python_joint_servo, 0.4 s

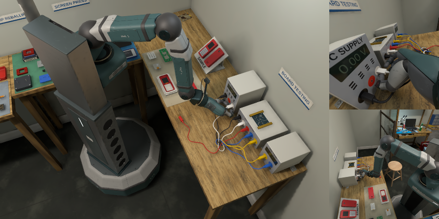R joints 70 66 107 -57 71, 303 -571 834, 75 -40 -53, -49 -87 -3, 15, tips 17 26 108, 17 67 108, 6 44 72. Torso joints 692. Base. Camera -467 -771 1908, 45 35 -83, 59 -81 -2
arm.servo_j([1.228, 1.145, 1.865, -0.987, 1.236])
arm.gripper.move(0.015)
arm.move_thumb(0.017, 0.026, 0.108)
arm.move_index(0.017, 0.067, 0.108)
arm.move_middle(0.006, 0.044, 0.072)
torso.move(0.692)
base.move(0.000, 0.000, 0.000)

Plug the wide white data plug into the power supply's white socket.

arm.servo_j([1.225, 1.138, 1.872, -0.987, 1.237])
arm.gripper.move(0.018)
arm.move_thumb(0.017, 0.024, 0.106)
arm.move_index(0.017, 0.071, 0.108)
arm.move_middle(0.006, 0.043, 0.075)
